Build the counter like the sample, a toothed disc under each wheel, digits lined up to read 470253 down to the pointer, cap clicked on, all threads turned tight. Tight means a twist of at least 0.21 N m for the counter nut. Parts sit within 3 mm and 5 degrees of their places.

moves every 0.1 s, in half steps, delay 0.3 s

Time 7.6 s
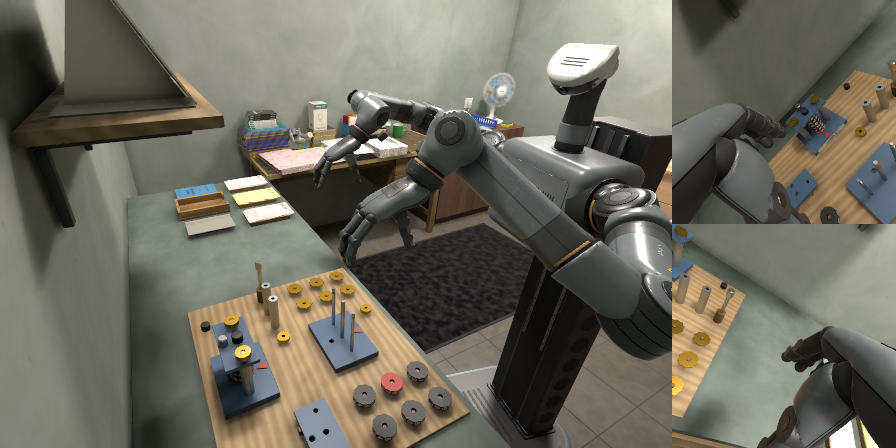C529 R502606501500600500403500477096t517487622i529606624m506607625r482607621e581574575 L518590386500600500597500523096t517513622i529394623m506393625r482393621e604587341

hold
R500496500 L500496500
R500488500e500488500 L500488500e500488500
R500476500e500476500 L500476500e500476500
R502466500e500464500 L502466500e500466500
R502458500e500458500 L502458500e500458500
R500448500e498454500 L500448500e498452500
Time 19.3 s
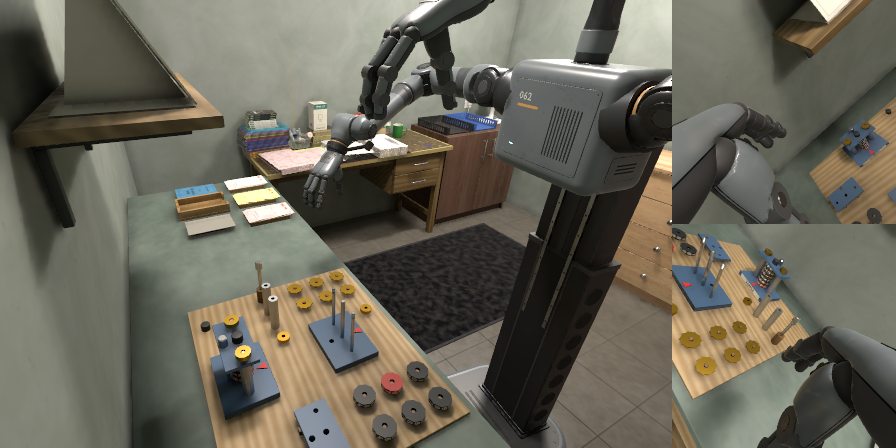C529 R492619497500600499441499419096t517487622i529606623m506607625r482607621e575542572 L524525367500600499593500537096t517513622i529394623m506393625r482393621e635477356

B523502563
B520501555
R502500502 B516501544
R502500504 B511501530
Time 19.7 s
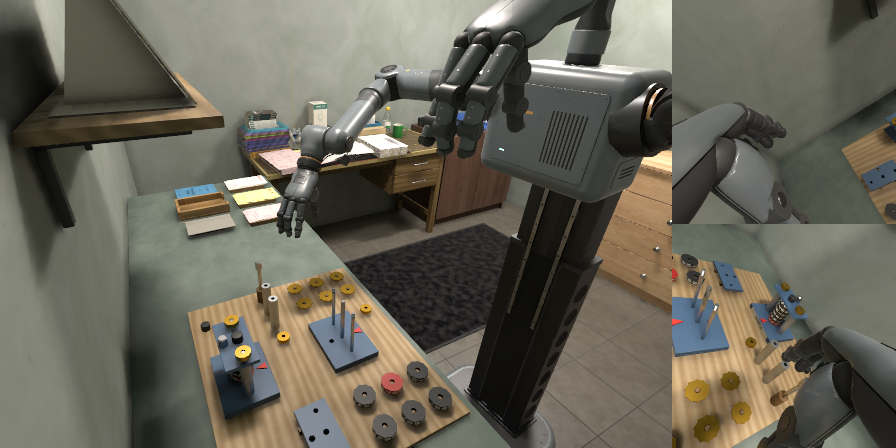C529 R478619458500600500460500408096t517487622i529606623m506607625r482607621e543543550 L537525338500600500583500556096t517513622i529394623m506393625r482393621e648477352

R502498506500500500500 L502498506 B506500516
R501498508 L499498508
hold
hold
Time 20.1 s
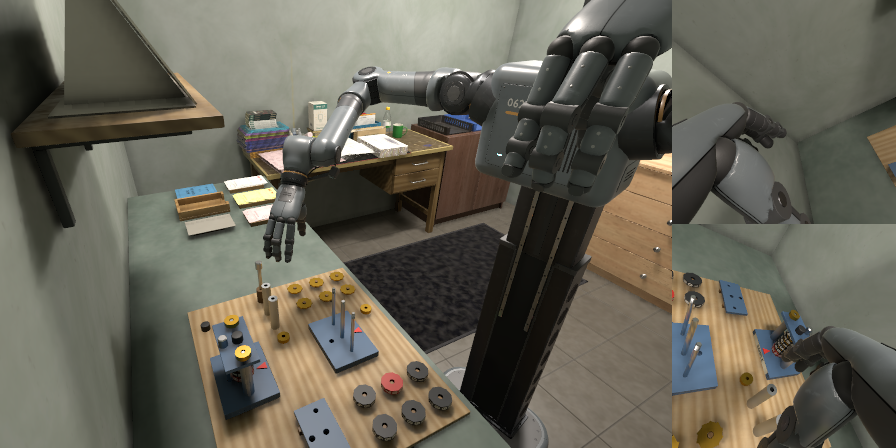C529 R474619435500600500471500404096t517487622i529606623m506607625r482607621e525543532 L547526322500600500576500565096t517513622i529394623m506393625r482393621e656477350

hold
hold
hold
hold
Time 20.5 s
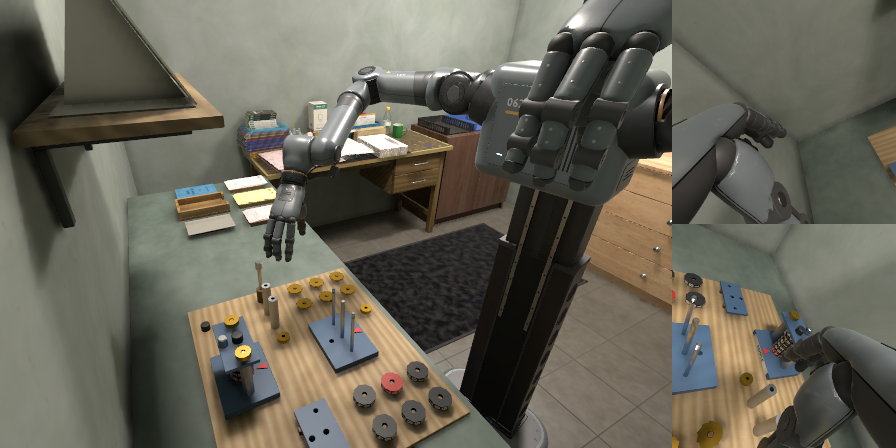C529 R474619437500600500471500404096t517487622i529606623m506607625r482607621e524542532 L547525324500600500576500565096t517513622i529394623m506393625r482393621e656477350

hold
hold
hold
Rr501490501
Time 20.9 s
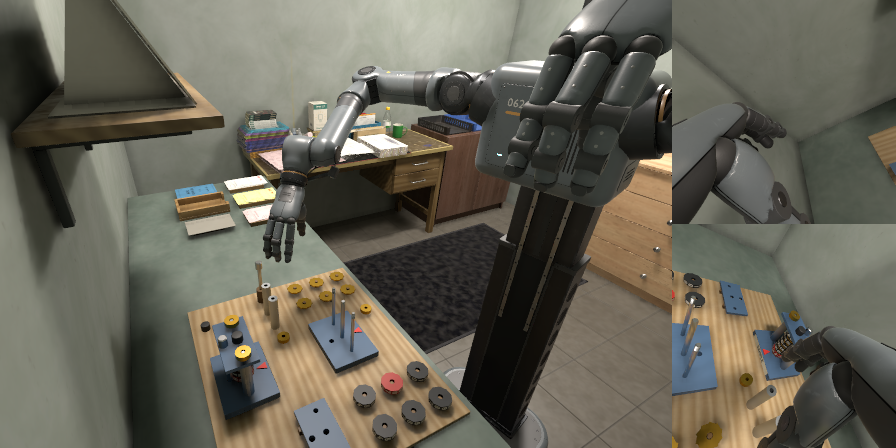C529 R474619436500600500471500404096t517487622i529606623m506607625r482607621e524542532 L547525323500600500576500565096t517513622i529394623m506393625r482393621e656477350

Rr504458495
Rr505436468
Rr504447448
Rr501474453
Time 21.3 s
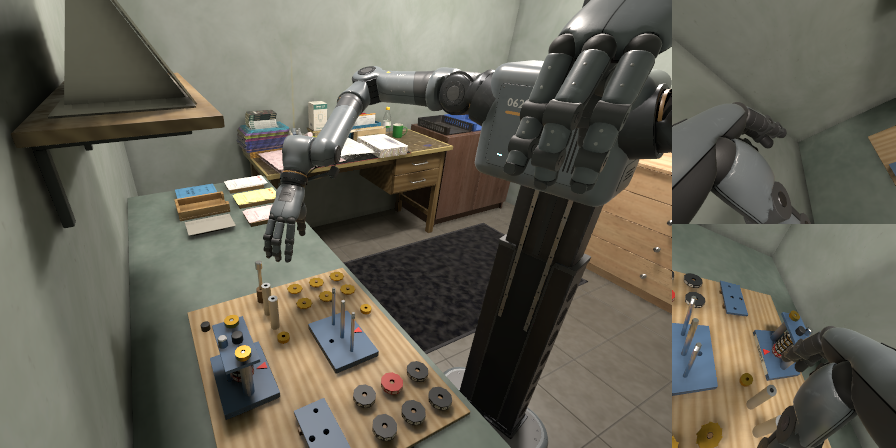C529 R474619436500600500471500404096t517487622i529606623m506607625r483601622e524542532 L547525323500600500576500565096t517513622i529394623m506393625r482393621e656477351

hold
Rr500500492
Rr500500497
R510510505t500506502i499494501m500494500
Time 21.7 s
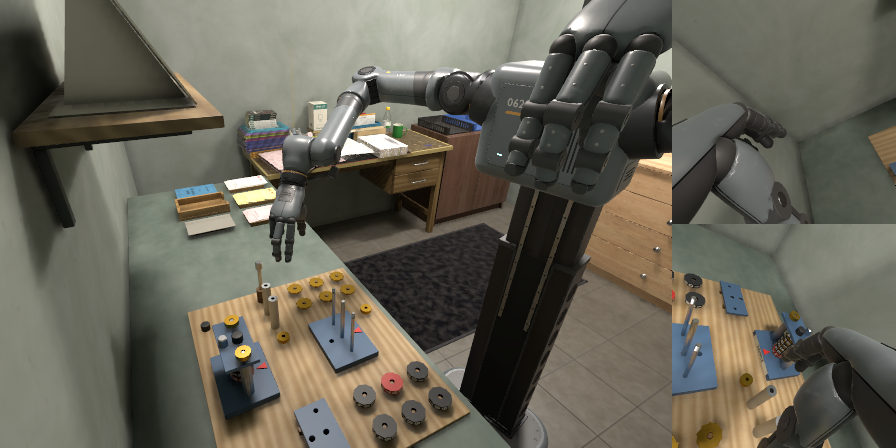C529 R474619436500600500471500404096t517487622i529606623m506607625r487540572e524542532 L547525323500600500576500565096t517513622i529394623m506393625r482393621e656477350

R523526512t500511502i499489501m500488500
R541546521t500512502i499489501m500488500
R558562528t500512500i499488500m500488500
R566572533t500510500i499488500m500488500
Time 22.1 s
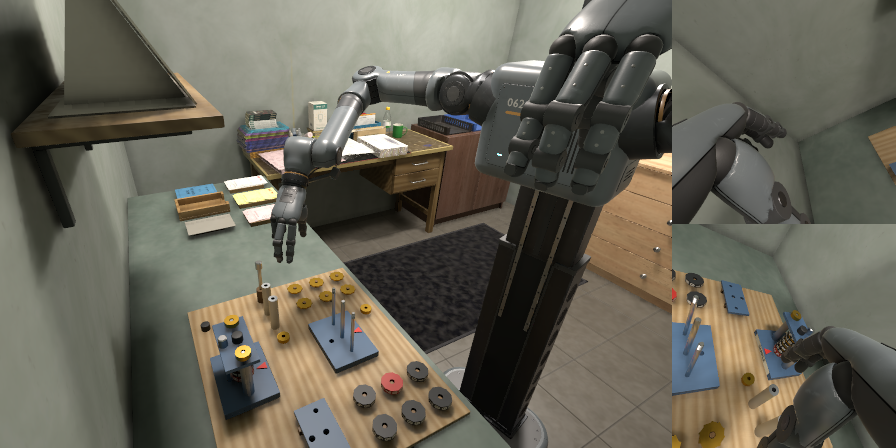C529 R476620437500600500471500404096t517490623i529602624m506604625r487540567e525542532 L547525323500600500576500565096t517513622i529394623m506393625r482393621e656477350

R566576533500502500500t500509499m500489500
R556576526t500505500m500495500
R539576519t500504500m500497500
R519564509t500507500i500496500m500496500r500500499
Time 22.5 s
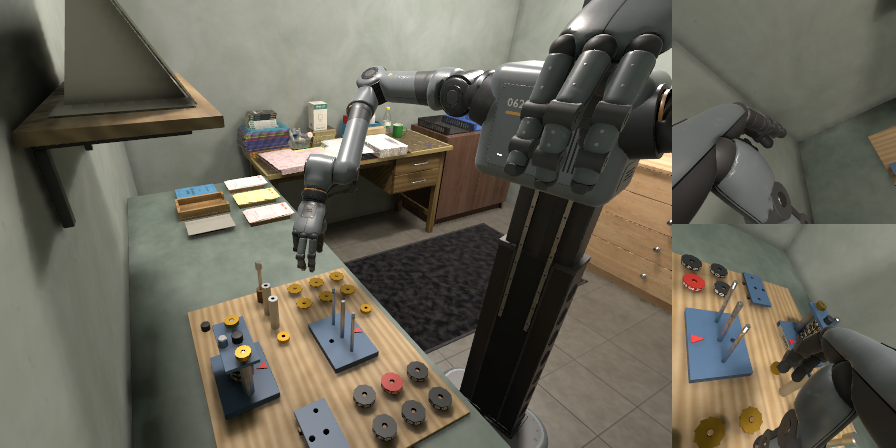C529 R488634443500600500471500404066t517504624i527587625m506588625r487540567e529543536 L547525323500600500576500565096t517513622i529394623m506393625r482393621e656477351

R508548503t500502500i500499500m500499500
R500528500t500506500i500497500m500497500
R500512500t500498500i500502500m500501500
Rm500501500r500500501
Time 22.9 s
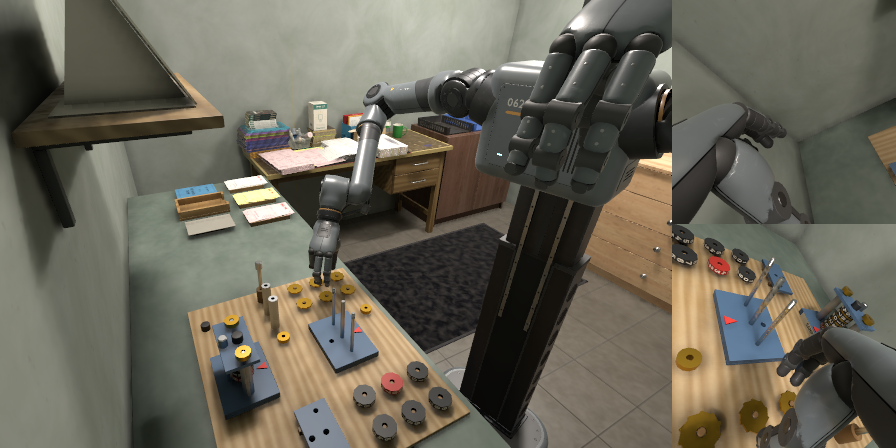C529 R495649446500600500470500404055t517511624i527582625m506583625r487540567e535555539 L547525323500600500576500565096t517513622i529394623m506393625r482393621e656477350

Ri500502500
hold
hold
hold
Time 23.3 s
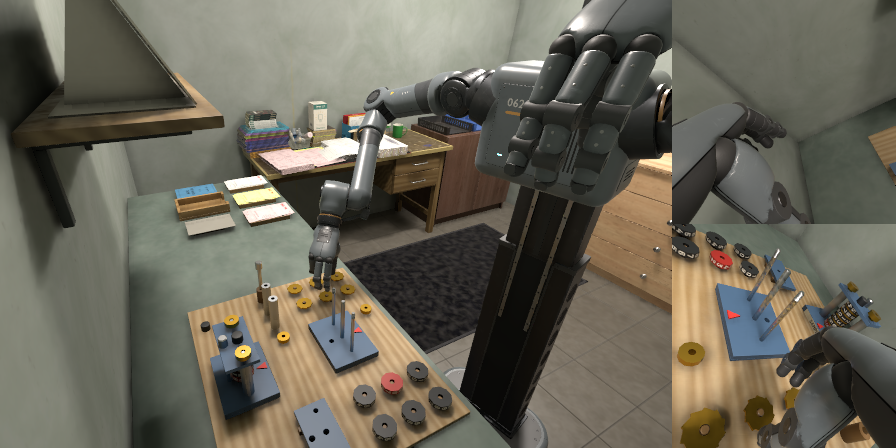C529 R495652446500600500471500404055t517511624i527583625m506583625r487540567e535558539 L547525323500600500576500565096t517513622i529394623m506393625r482393621e656477351

R496532498500498500500t500503500i500497500m500497500
R494562498500496500500t500505500i500495500m500495500
R494566498500496500500m500495500
R498552498t500504500i500495500m500495500
R500528500t500504500i500495500m500495500
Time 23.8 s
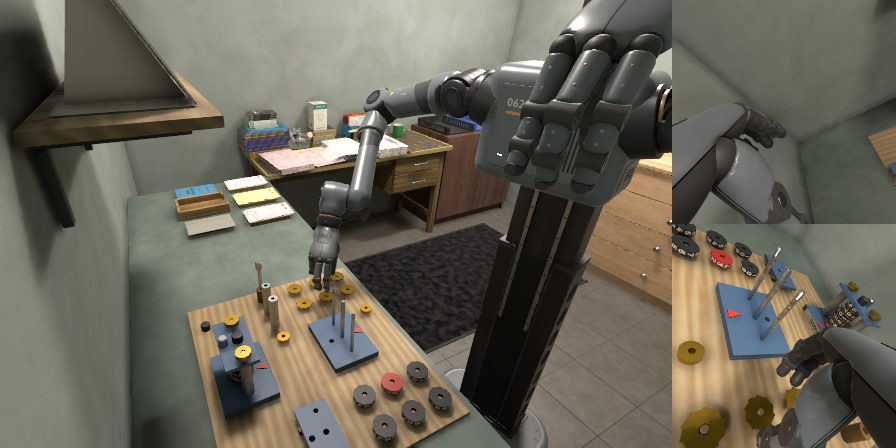C529 R495654446500600500471500404056t517510624i527583625m506583625r487540567e535560538 L547525323500600500576500565096t517513622i529394623m506393625r482393621e656477351

R500508500t500504500i500495500m500495500
Rt500504500i500495500m500495500
Rt500504500i499495500m500495500
Rt500499500i499495500m500495500
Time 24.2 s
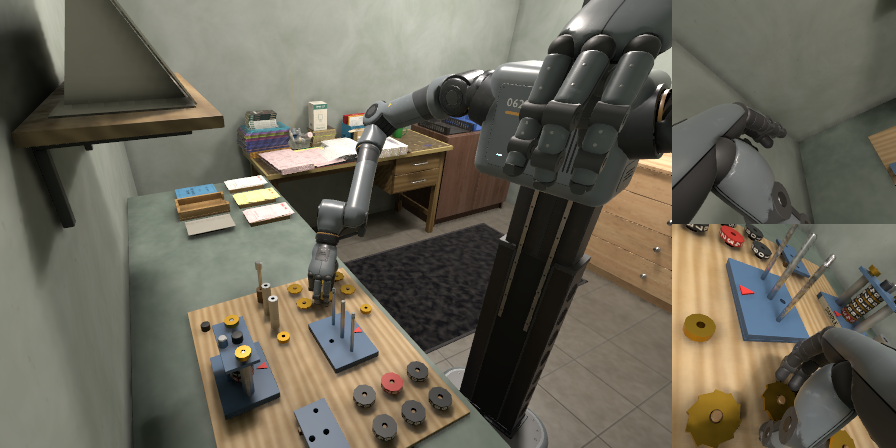C529 R494666446500600500473501404044t517516624i526577625m506576625r487540567e535568534 L546525323500600500576500565096t517513622i529394623m506393625r482393621e656477351

R500500500t500502500i500499500m500499500
Rt500508499i500497499m500497499r500501498
Rt500514498i500496499m500496498r500500497
Rt501515498i500494499m500494498
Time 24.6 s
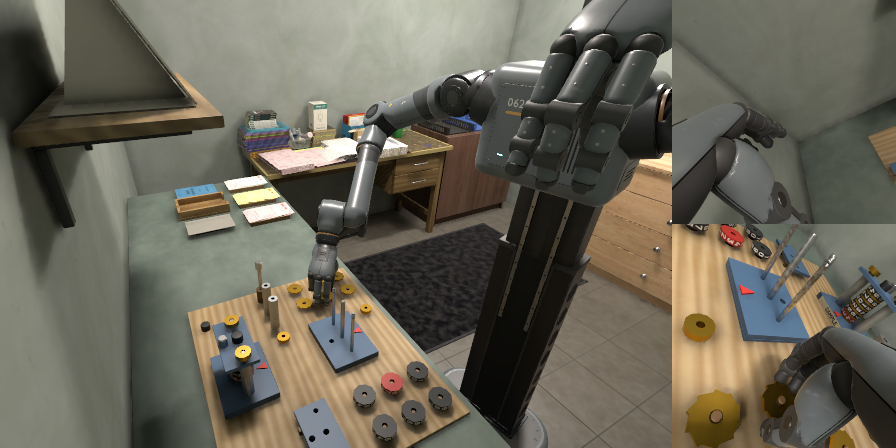C529 R494666446500600500473500404038t517518624i526572625m506572625r487540567e535568534 L547525323500600500576500565096t517513622i529394623m506393625r482393621e656477350

Rt501515498i499493499m500492498r500500497
Ri499492499r500500497
R500494500t501513497r500500497
R500486500t501514497r500500497
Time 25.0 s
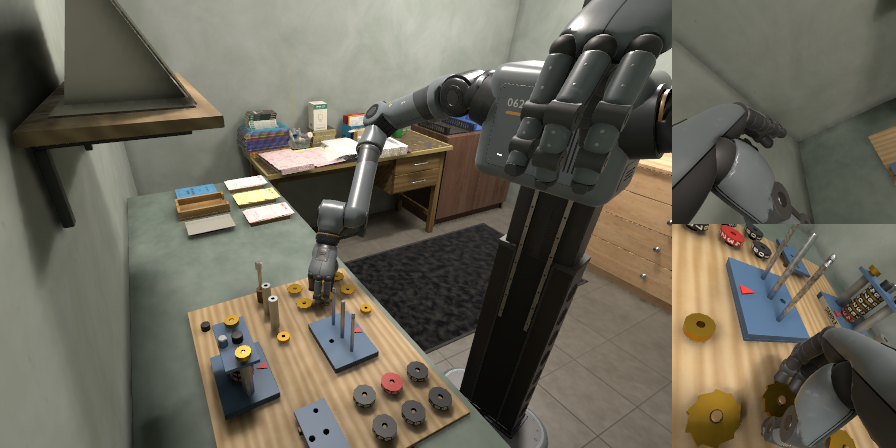C529 R494666446500600500473500404036t517520624i526572625m506572625r487540565e535568534 L547525323500600500576500565096t517513622i529394623m506393625r482393621e656477351

R500472500
R500454502r500500497
R502432502
R502414498
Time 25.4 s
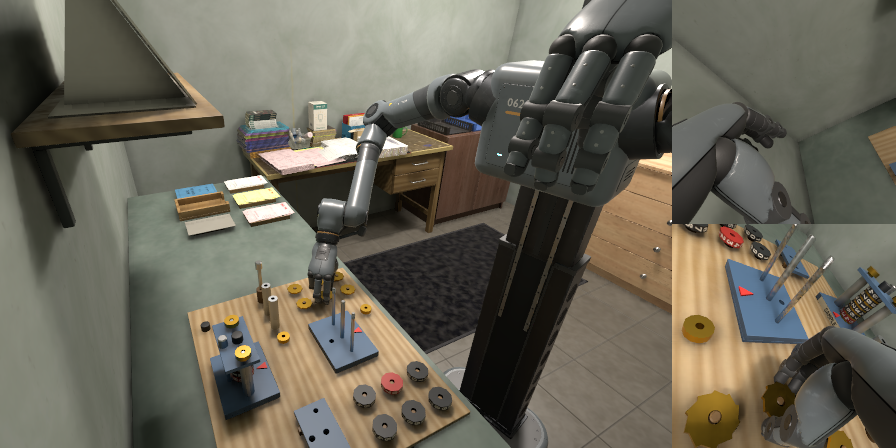C529 R494664446500600500473500404035t517520624i526571625m506572625r487540561e535567535 L547525323500600500576500565096t517513622i529394623m506393625r482393621e656477351

R505404488r500501498
R508404475
R516418447
R522434419t502514497r500502499
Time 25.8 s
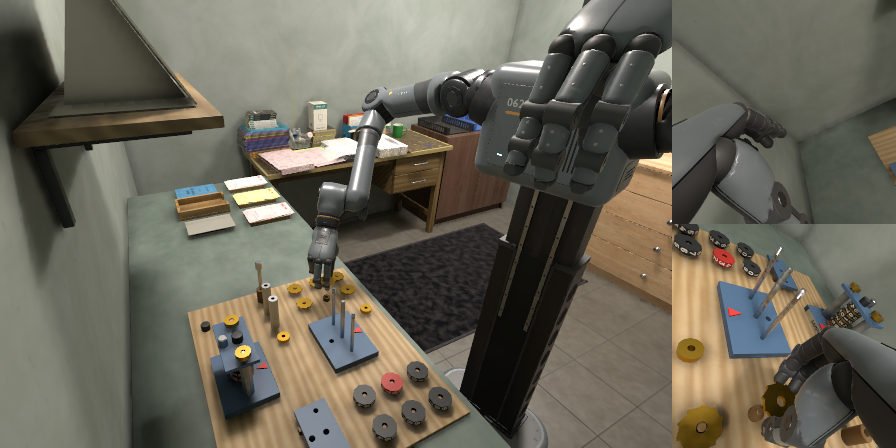C529 R494650446500600500473500404035t517520624i526571625m506571625r487540558e533556538 L547525323500600500576500565096t517513622i529394623m506393625r482393621e656477350

R526454400498502500500
R528470390
R531480386
R528490394
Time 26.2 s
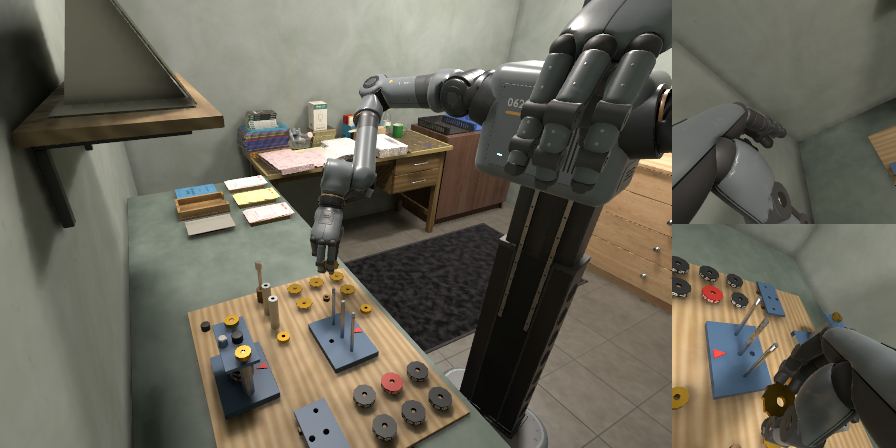C529 R497632435500600500473500404035t517520624i526571625m506571625r487542557e530550537 L547525323500600500576500565096t517513622i529394623m506393625r482393621e656477350

R519510431500502500500
R508526473
R502524498
L500498506
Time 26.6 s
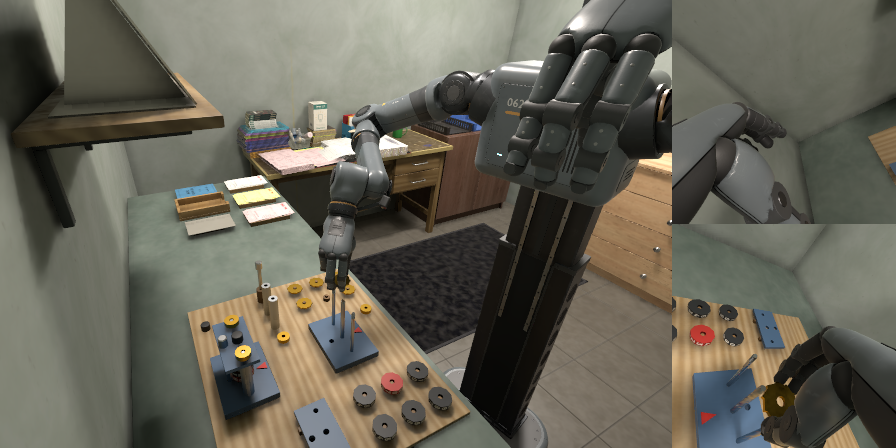C529 R503628411500600500472500404035t517519624i526571625m506571625r486543556e525570523 L547525323500600500576500565096t517513622i529394623m506393625r482393621e656477351

hold
hold
R498510498500498500500
R498522494500496500500 L502500496
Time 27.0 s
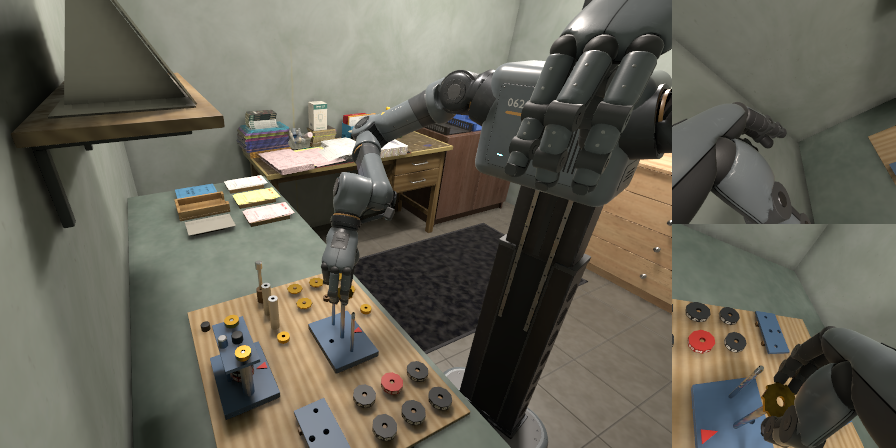C529 R505632408500600500471500404035t517519624i526571625m506571625r486543556e526575519 L547525323500600500576500565096t517513622i529394623m506393625r482393621e656477351

R500520496
R500514500
R500514502
R500516500
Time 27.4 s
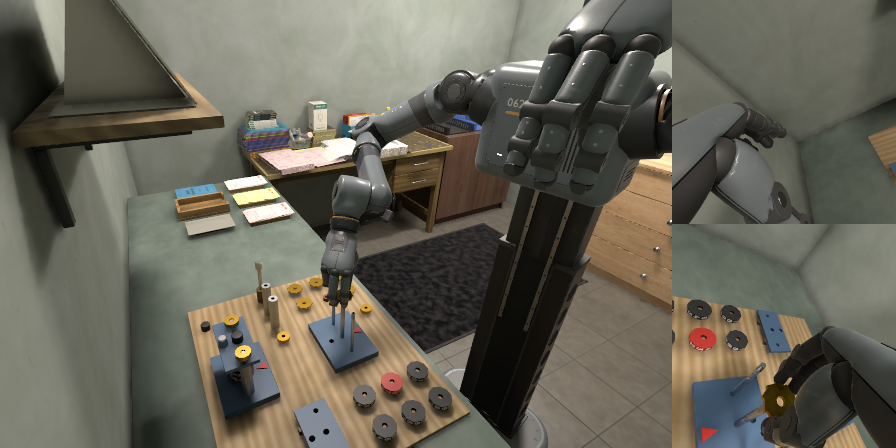C529 R504634407500600500473500404035t517519624i526571625m506571625r486543556e526575519 L547525323500600500576500565096t517513622i529394623m506393625r482393621e656477351

R500522500502500500500
R500530500504500500500
R500544498506500498500
R498556498508500497500
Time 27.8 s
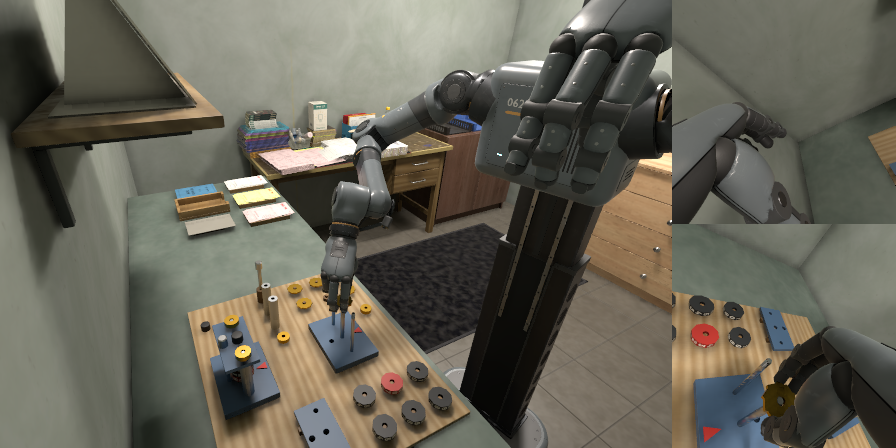C529 R504638407500600500473500404035t517520624i526571625m506571625r486543556e527577518 L547525323500600500576500565096t517513622i529394623m506393625r482393621e656477350

R498562498508500499500
R500560498508500499500
R500548500506500498500
R500536500504500498500
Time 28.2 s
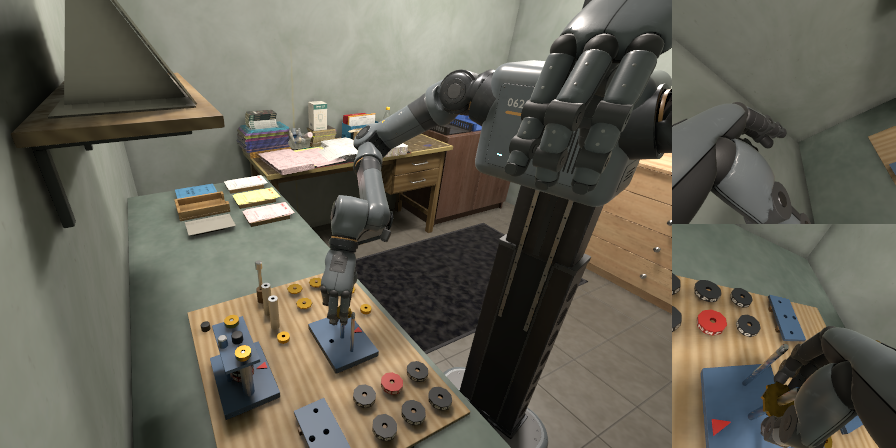C529 R504647407502600505473505404035t517520623i526571625m506571625r486543556e527581514 L547525323500600500576500565096t517513622i529394623m506393625r482393621e656477350

R500524500
R500514500t500514497
R500506500
R500502500
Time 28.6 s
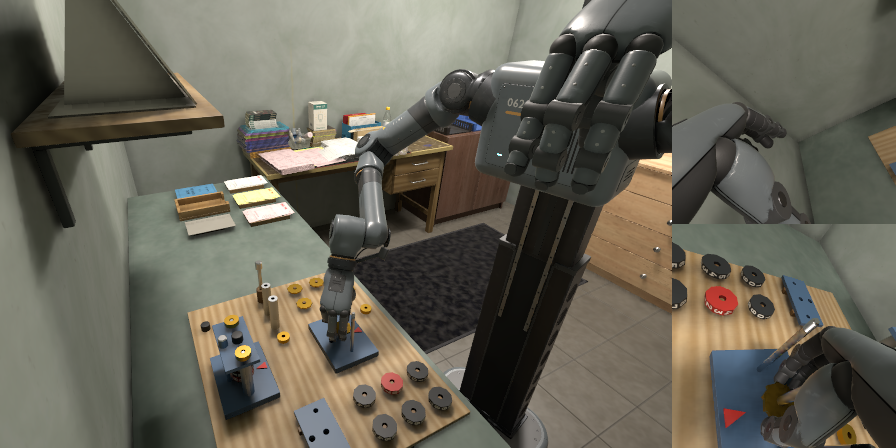C529 R504658407503600509473510404035t518520623i526571625m506571625r486543556e528585510 L547525323500600500576500565096t517513622i529394623m506393625r482393621e656477350

hold
hold
Rt500507499i500497499m500496499
Rt501500500i500501500m500499500
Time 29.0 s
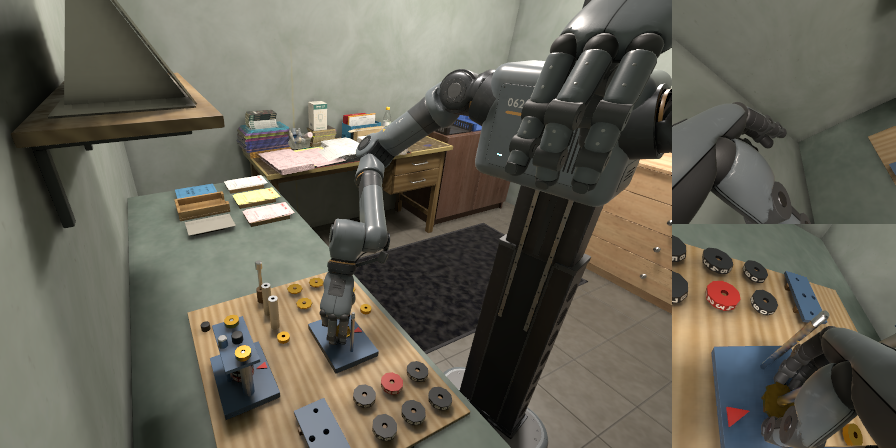C529 R504660407503599510473510404035t517519623i526571625m506571625r486543556e529586510 L547525323500600500576500565096t517513622i529394623m506393625r482393621e656477350

Rt500499500m500501500
Rt500499500i500502500m500502500
Rt500498500i500502500m500503500
Rt500498500i500503500m500503500
Rt500492500i501509500m500509500r500499504
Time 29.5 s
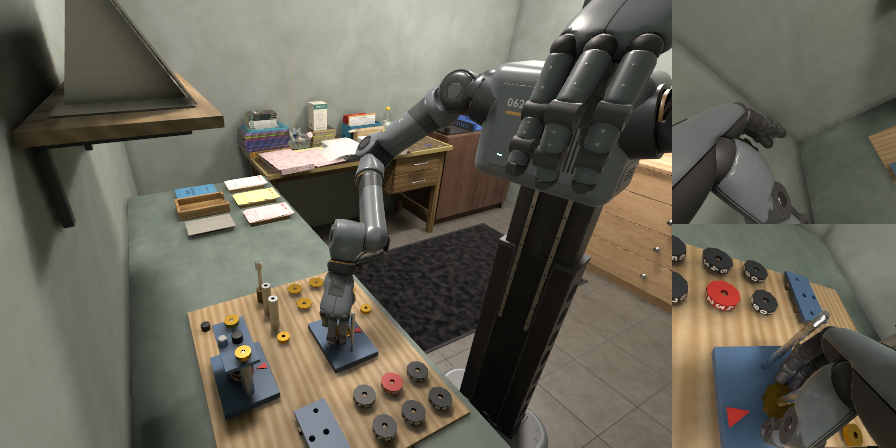C529 R504660407503599510473510404038t517518624i526572625m506572625r486543556e529586510 L547525323500600500576500565096t517513622i529394623m506393625r482393621e656477350

Rt500492500i501511500m500510500r500497506
Rt500494500i501508499m500508499r500498507
Rt500498500r500499506
Ri500501500r500500505
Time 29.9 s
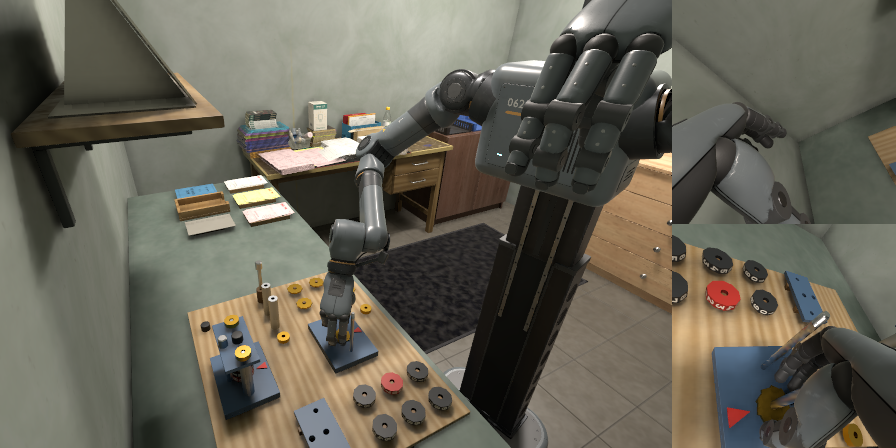C529 R504660407503599510473510404045t517515624i526576625m506577625r486543557e529586510 L547525323500600500576500565096t517513622i529394623m506393625r482393621e656477350

hold
hold
R500498500
hold
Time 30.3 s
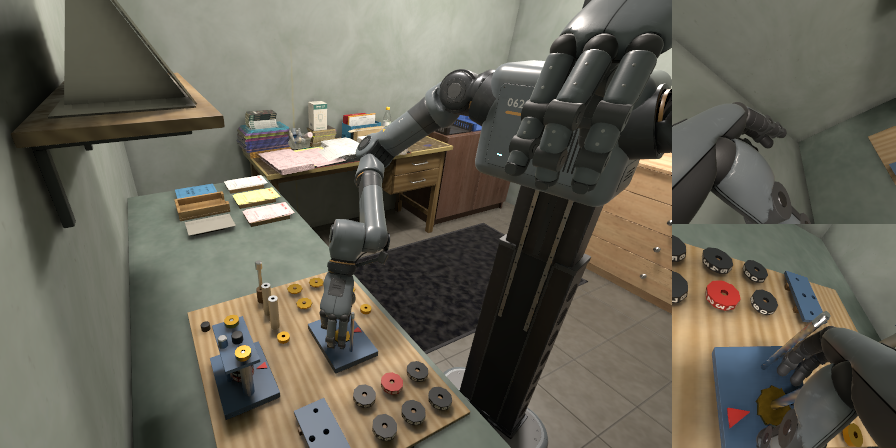C529 R504660407503599510473510404058t517509624i527584624m506584624r487540565e529586510 L547525323500600500576500565096t517513622i529394623m506393625r482393621e656477350

hold
R500488500
R500470500
R500446500
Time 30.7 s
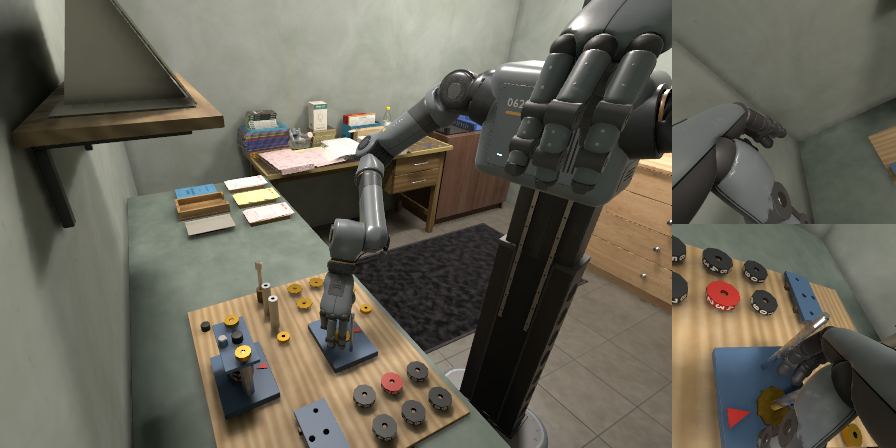C529 R504660407503599510473510404059t517509624i527584625m506584624r487540566e529586510 L547525323500600500576500565096t517513622i529394623m506393625r482393621e656477350

R500422500
R500408500502500500500
R502406502
R508410495500492500500
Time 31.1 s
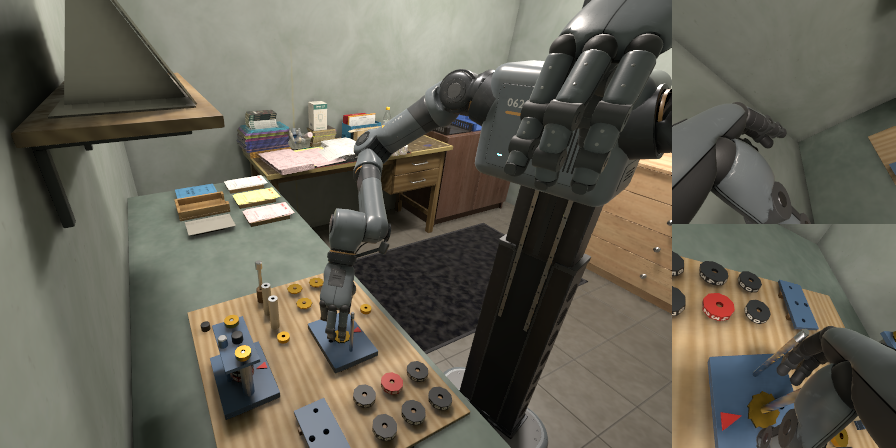C529 R504651407503600509473510404059t517509624i527584625m506584624r487540566e527583511 L547525323500600500576500565096t517513622i529394623m506393625r482393621e656477350

R517418481498478500500
R531446464498460498500
R544490451496444498500
R551522442494436498500
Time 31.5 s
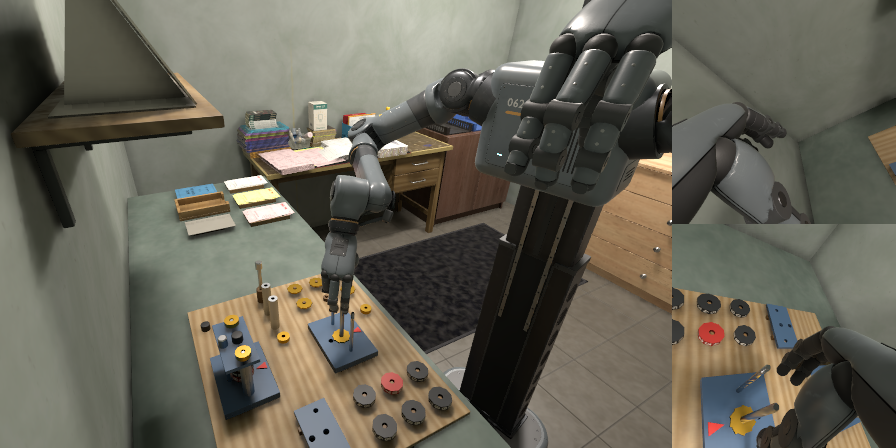C529 R505631406502600509477510403059t517509624i527584625m506584624r487540566e523575514 L547525323500600500576500565096t517513622i529394623m506393625r482393621e656477350

R553536440494434498500
R553538440494434498500
R555540442494432498500
R552546444492434499500
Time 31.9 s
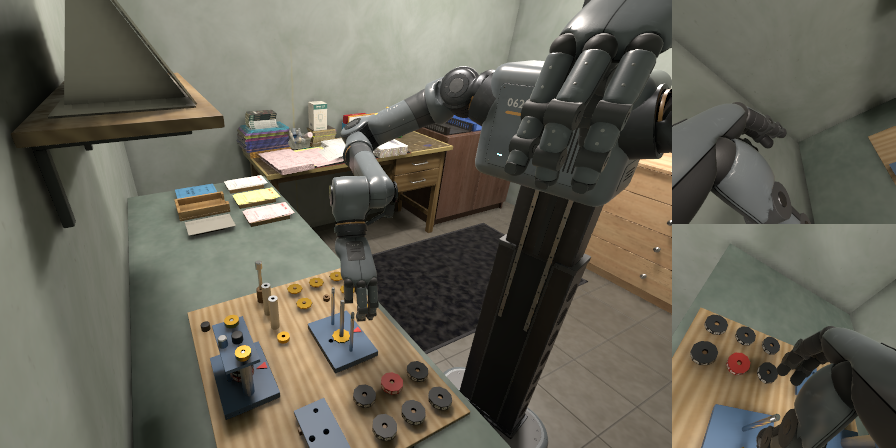C529 R515630395500600507519507402059t517509624i527584625m506584624r487540566e517573505 L547525323500600500576500565096t517513622i529394623m506393625r482393621e656477350

R548558446492438499500
R537568457494452500500
R522574476498472500500
R509570491498488500500
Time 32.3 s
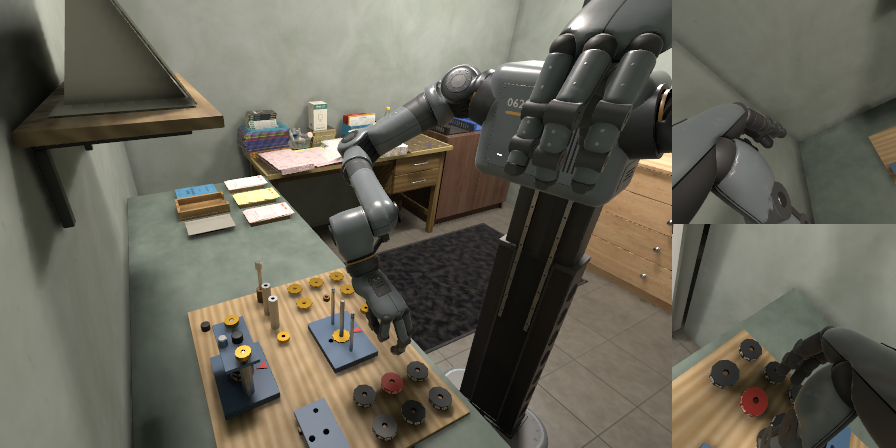C529 R526640382499600502564502423059t517509624i527584625m506584624r487540566e515577487 L547525323500600500576500565096t517513622i529394623m506393625r482393621e656477351

R502554500 L498500504
R500534504
hold
R498502500 L502500498
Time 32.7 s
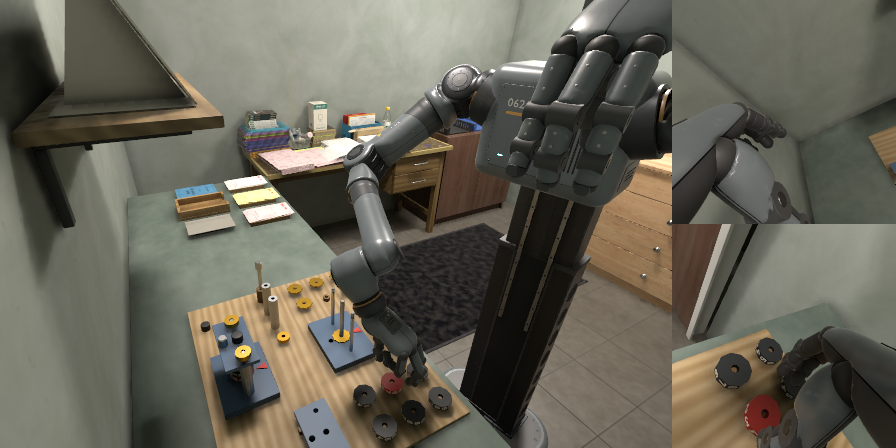C529 R530655377500600500578500437059t517509624i527584625m506584624r487540566e519583475 L547525323500600500576500565096t517513622i529394623m506393625r482393621e656477350

hold
hold
hold
hold
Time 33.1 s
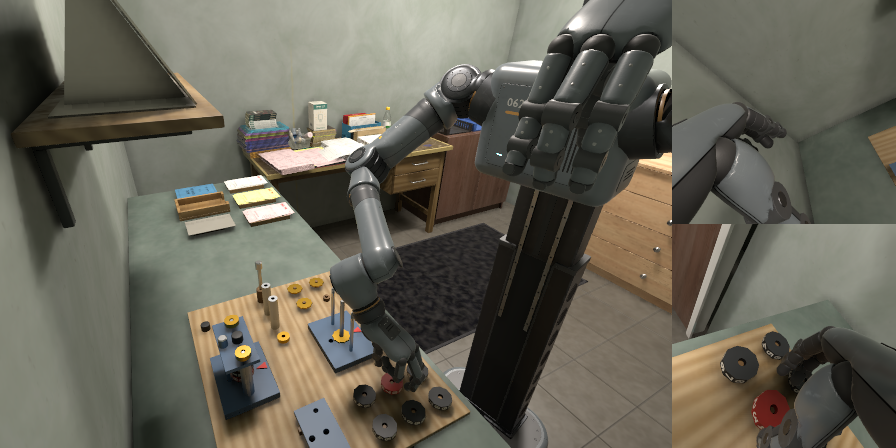C529 R530658377500600500577500437059t517509624i527584625m506584624r487540566e520584474 L546525323500600500576500565096t517513622i529394623m506393625r482393621e656477350

hold
hold
hold
R498514498502498500500t500503500i500498500m500497500
R494528496502496500500t500505500i500496500m500495500
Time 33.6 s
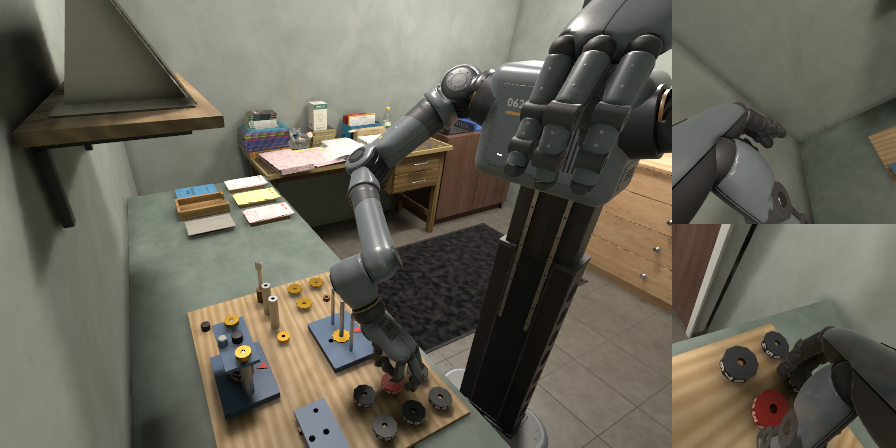C529 R530658377500600500577500437059t517509624i527584625m506584624r487540566e520584474 L547525323500600500576500565096t517513622i529394623m506393625r482393621e656477350

R496530496t500505500i500496500
R498524498t500505500i500496500m500495500
R500514500t500504500i500495500m500495500
Rt500504500i500495500m500495500
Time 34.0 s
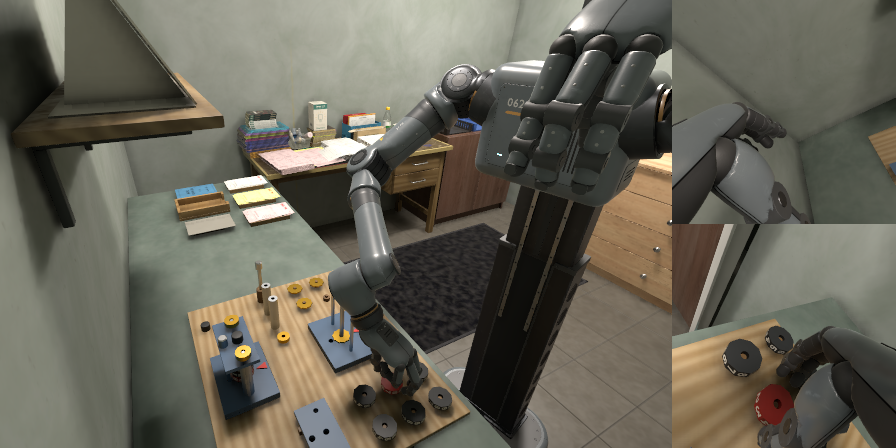C529 R529662377500600501578500438053t517512624i527582625m506581624r487540566e521585472 L547525323500600500576500565096t517513622i529394623m506393625r482393621e656477350

R500500502t500504500i499495500m500495500
Rt500504500i499494500m500495500
Rt500499500i499494500m500501500
Rt500500499i500499500m500499500
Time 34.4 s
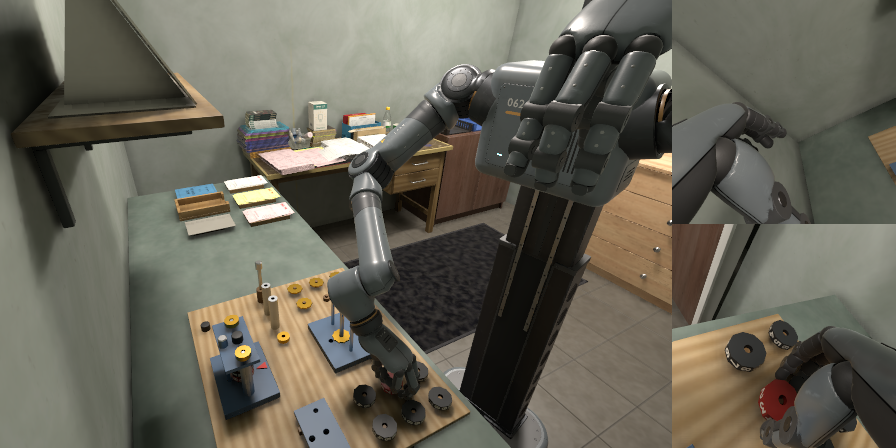C529 R529664376500600501579500438042t517517624i526577625m506576624r487540566e522586470 L547525323500600500576500565096t517513622i529394623m506393625r482393621e656477350

Rt500506499i500498499m500497499r500500499
Rt501512499i500496499m500494499r500500497
Rt501510499m500495499
Ri500495499m500495499r500500497
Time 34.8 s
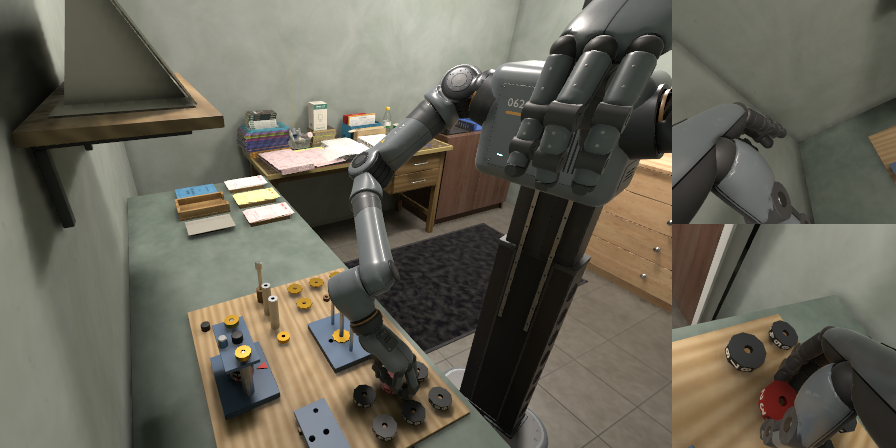C529 R529664376500600501579500438041t517517623i526574625m506575625r487540566e522586471 L547525323500600500576500565096t517513622i529394623m506393625r482393621e656477350

Rt501509499i500494499m500494499r500500497
R500494500
R500486500r500500497
R500472500t500510498r500500497
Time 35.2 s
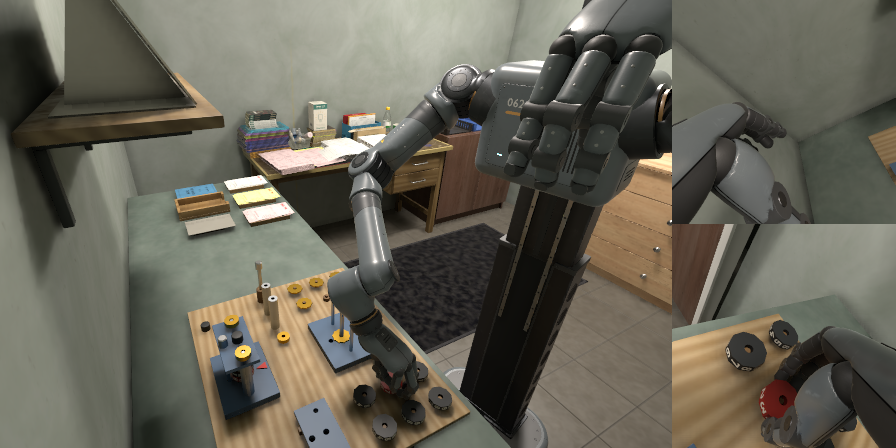C529 R529664377500600501578500438038t517519623i526573625m506574625r487540563e522586471 L547525323500600500576500565096t517513622i529394623m506393625r482393621e656477350

R500456502t500511498m500494498
R500432502498500500500r500501497
R496414506498506500500t501511498
R484410521500524498500t501512498i500494499
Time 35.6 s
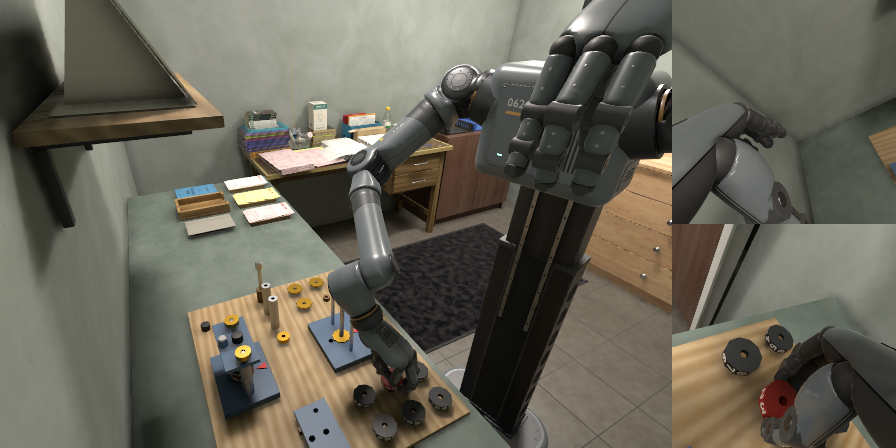C529 R529660377500600501578501438038t517519624i526573625m506574625r487540559e521585472 L547525323500600500576500565096t517513622i529394623m506393625r482393621e656477350

R469418538500544498500t501513498i500493499m500493498r500501499e478468581
R460436551500558500500r500502499
R455454559500566498500 L500498504
R453466559500568498500
